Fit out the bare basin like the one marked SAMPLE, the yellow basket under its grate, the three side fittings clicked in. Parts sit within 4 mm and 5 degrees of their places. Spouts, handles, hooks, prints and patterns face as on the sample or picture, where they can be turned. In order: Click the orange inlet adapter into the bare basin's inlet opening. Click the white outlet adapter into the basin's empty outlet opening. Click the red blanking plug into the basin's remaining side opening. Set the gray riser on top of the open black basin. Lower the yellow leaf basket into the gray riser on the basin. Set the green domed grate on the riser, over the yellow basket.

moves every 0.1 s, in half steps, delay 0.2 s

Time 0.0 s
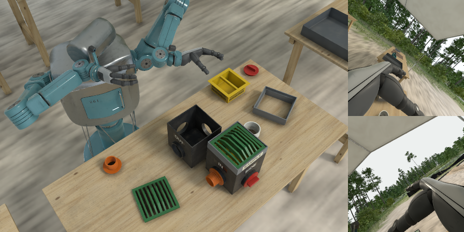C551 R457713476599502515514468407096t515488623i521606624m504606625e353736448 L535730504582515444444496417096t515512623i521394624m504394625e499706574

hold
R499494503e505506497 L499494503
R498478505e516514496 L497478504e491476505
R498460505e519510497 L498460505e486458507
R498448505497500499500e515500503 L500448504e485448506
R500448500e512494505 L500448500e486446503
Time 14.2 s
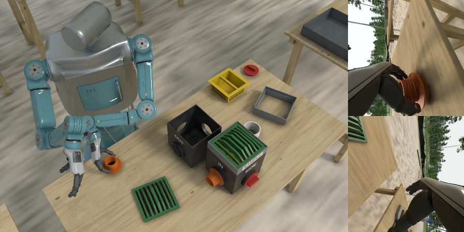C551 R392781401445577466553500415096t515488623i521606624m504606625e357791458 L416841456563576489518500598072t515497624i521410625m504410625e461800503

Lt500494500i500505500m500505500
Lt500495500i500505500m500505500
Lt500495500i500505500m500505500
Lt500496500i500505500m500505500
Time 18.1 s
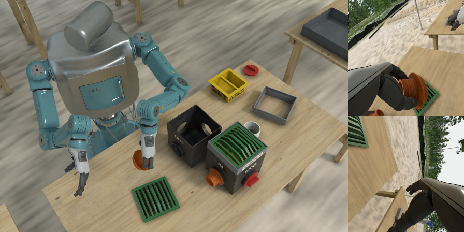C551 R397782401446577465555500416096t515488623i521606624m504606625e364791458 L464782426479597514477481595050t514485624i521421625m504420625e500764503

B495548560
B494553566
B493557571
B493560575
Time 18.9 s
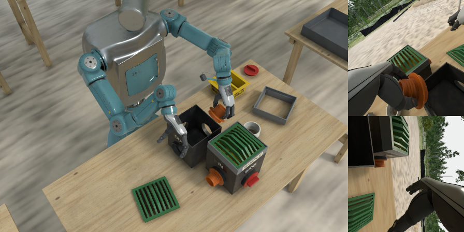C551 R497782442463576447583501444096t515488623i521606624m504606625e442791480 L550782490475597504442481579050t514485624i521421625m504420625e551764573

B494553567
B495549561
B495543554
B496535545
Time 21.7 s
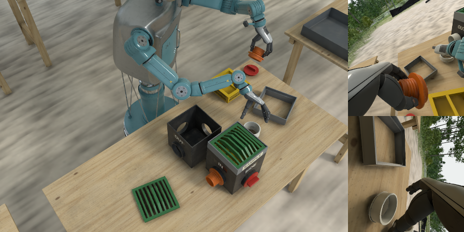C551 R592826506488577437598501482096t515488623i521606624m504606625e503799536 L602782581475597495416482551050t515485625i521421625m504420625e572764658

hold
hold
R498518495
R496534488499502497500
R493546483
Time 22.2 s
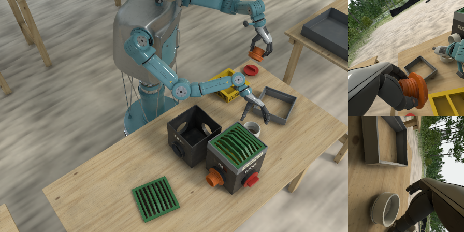C551 R592827506489577437598501483096t515488623i521606624m504606625e503800536 L602782581475597495416482551050t515485625i521421625m504420625e572764658

R495546483
R496542486
R498534489
R498520493
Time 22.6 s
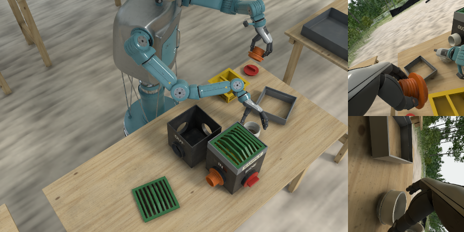C551 R591836503489576437598499482096t515488623i521606624m504606625e501802536 L602782581475597495416482551050t515485625i521421625m504420625e572764658

hold
hold
hold
Rt500505501i500495501m500495500 Lt502456485
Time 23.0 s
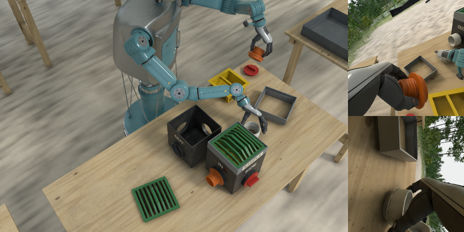C551 R591841501489576436598499482096t515488623i521606624m504606625e500803536 L602782581475597495416482551050t515485625i521421625m504420625e572764658

hold
Rt500504501i500495501m500495500
Rt500506500i500495500m500495500
Rt500506500i500495500m500495500
Rt500505500i500496500m500495500
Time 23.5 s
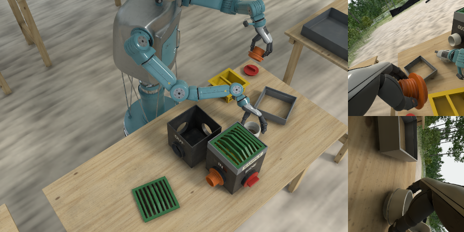C551 R591841501489576437598499482094t515492624i521601625m504602625e500803536 L602782581475597495416482551050t514485624i521421625m504420625e572764658

Ri500495500m500495500
Rt499500500i500501500m500495500
Ri500501500m500495500
Rt500509501i500495501m500498500
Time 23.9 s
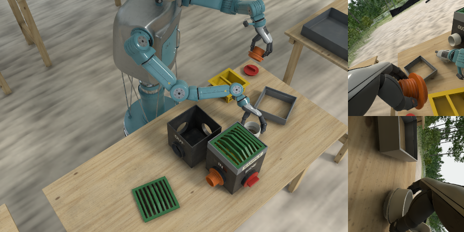C551 R591841501489576437598499482083t516497624i521595625m504595625e500803536 L602782581475597495416482551050t514485624i521421625m504420626e572764658

Rt501528501i499482501m500493500
Rt502544496i499472499m500487499
R500490500t503549493i499469498m500483498 L502506505499498502500
R500472500 L505518515495496507500
R499446504507500498500i499469498 L514536528490494511500
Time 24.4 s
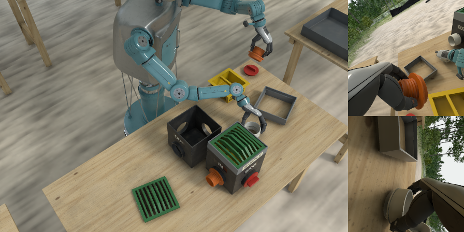C551 R591840501489576437598499482079t515500625i521594626m504594625e500803536 L602782581475597495416481551050t514485624i521421625m504420626e572764658

R499422508517502495500 L521554543485490518500t505456485
R497408516528504493500i500468498e506474470 L525568555483486524500
R496406524533504490500e505462455 L528576560480484527500
R496410530537506490500e506462460 L528576560480484527500
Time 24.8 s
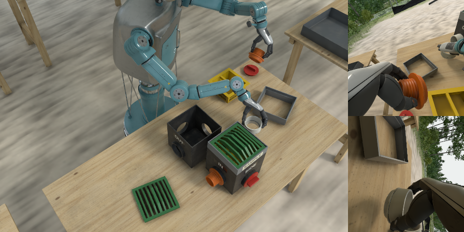C551 R591828503490582443598498481078t516500625i520594626m504594625e500801534 L605791588466593485415477548050t514485624i521421625m504420626e572770665

R494414534540506489500e510470478 L526572558481484523500
R494418536540506489500e513476492 L522560548485488518500
R493420538538504488500e512474489 L516542533489492513500
R493422538537504490500e511470487 L508524520495494509500
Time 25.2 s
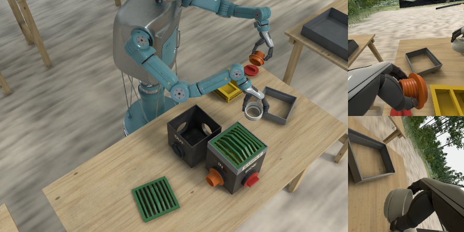C551 R590810510496594467597496477079t516500625i521594626m504594625e502795527 L610806599453582468415468542050t514485624i521421625m504420626e569782677

R494422536537506490500e513472492 L504510508
R494424534537506490500e513474494 L501502503
R493430532536504489500e510474489
R495440526529504491500e507476492
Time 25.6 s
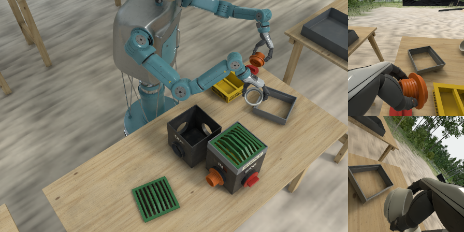C551 R588794519503600494596495472079t516500625i521594626m504594625e504789525 L611810603450579464416465540050t514485624i521421625m504420626e567785681

R496458518521504495500
R498474512511502498500
R501490504504500499500
Lt506456485
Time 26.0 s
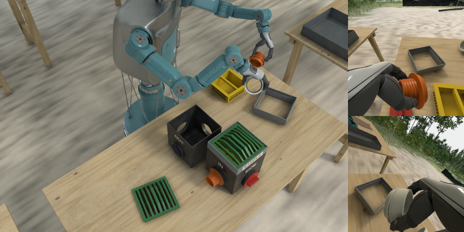C551 R588783524509599511595495469079t516500625i521594626m504594625e506784524 L611810603450579464415465540050t514485624i521421625m504420626e567785681

hold
hold
hold
B500499499
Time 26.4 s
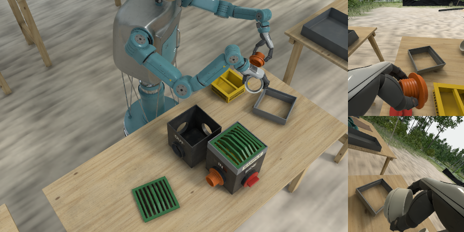C551 R588782525509599513595495469079t516500625i521594626m504594625e507784524 L611810603450579464416465540050t515485625i521421625m504420625e567785681

B499497492
R498500499 B497492479
B495487464
B493482451
B491479440
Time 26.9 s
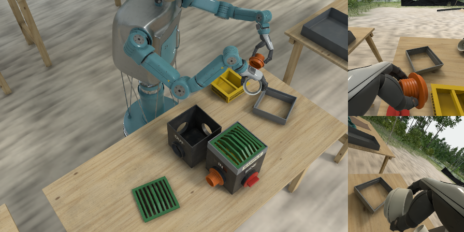C551 R584782520509599513594495466079t516500625i521594626m504594625e502784521 L610810597449579465417465543050t515485625i521421625m504420625e567785677

B490476434
B490475430
B490475430
L500500500 B490477434
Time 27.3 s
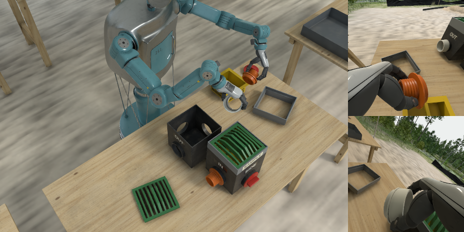C551 R556782493512599511587495450078t516500625i521594626m504594625e476784508 L594810564444579475426465557050t516485625i521421625m504420625e567785650

Rt502546493 B491479441
L500500502498500500500 B493483451
B495487463
B497492477
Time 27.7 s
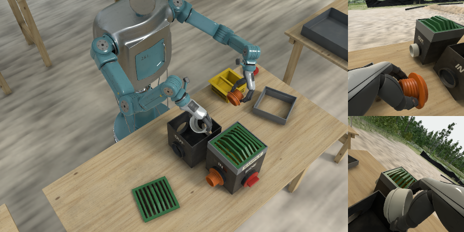C551 R517782467514599509575495434079t516500625i521594626m504594625e442784499 L570810529440579487439465570050t516485625i521421625m504420625e561785619

hold
hold
Lt503456485
hold
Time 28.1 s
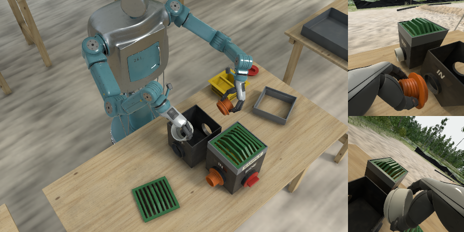C551 R501782460515599508569495428079t515500625i521594626m504594625e429784497 L558810517439579491444465575050t516485625i521421625m504420625e557785608

hold
hold
hold
R491510495504502497500 L497510496499498504500
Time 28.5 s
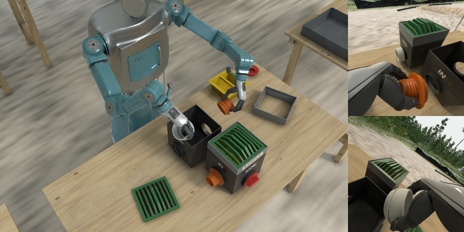C551 R502782460514599508569495428079t515500625i521594626m504594625e430784497 L559810518439579491444465575050t515485625i521421625m504420625e557785608

R478524489509502493500 L493522493499496508500
R465546483516502485500 L488538490498492516500
R456560476519504481500 L486550486497488521500
R454576477523506476500 L483562484496486527500
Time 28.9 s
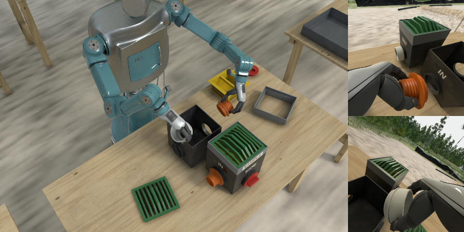C551 R500784459517598510569496428079t515500625i521594626m504594625e428786497 L558812517437577490444464575050t515485625i521421625m504420625e556786608

R454584479524504474500 L483566482494486529500
R457592484526504474500 L479564479496486525500
R460596490526504474500 L474556478497488521500
R463600495524504472500 L475538480498492514500
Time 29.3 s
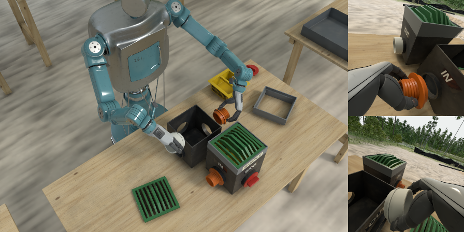C551 R491801455535590527566497425079t515500625i521594626m504594625e417799501 L554825513424562480445454570050t515485625i521421625m504420625e552793607

R466602501522504472500 L481522483499494508500
R473598506523504476500 L488510490
R479586511521506481500
R492562515516506487500
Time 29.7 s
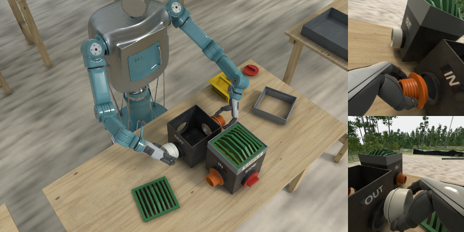C551 R484822455552575540563498422079t515500625i521594626m504594625e408810510 L549833509420554476446450567050t515485625i521421625m504420625e547798605

R505538518509504493500
R508516511
hold
hold
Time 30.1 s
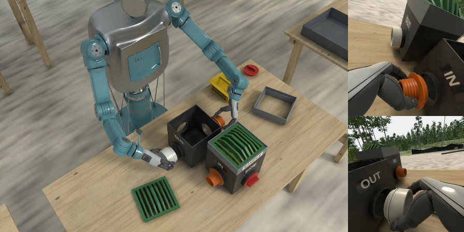C551 R483833458560566546560500420079t515500625i521594626m504594625e406815517 L549833509420554475446450567050t515485625i521421625m504420625e547798604

hold
R509498507502500500500 L491498493
R518498513504500497500 L482498487500502500500
R520498515 L480498485
R518500511502500498500t504546493i499468498m500483499 L484498488
